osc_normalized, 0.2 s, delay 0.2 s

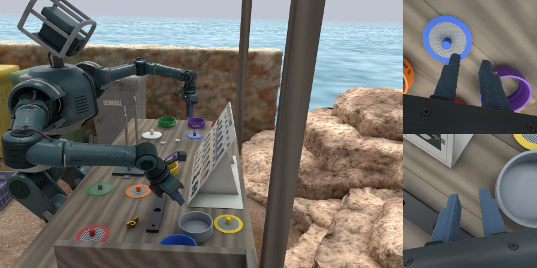R 539 -365 76, 35 36 -86, 71 -70 0, 24. L 509 384 112, 0 0 -100, -50 87 0, 25. Base. Camera 645 -1167 613, -4 93 -37, 100 5 2

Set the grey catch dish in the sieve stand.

[0.068, -0.061, -0.062, -0.006, -0.004, 0.000, 0.57, 0.000, 0.000, 0.000, 0.000, 0.000, 0.000, 0.55, 0.000, 0.000, 0.000]
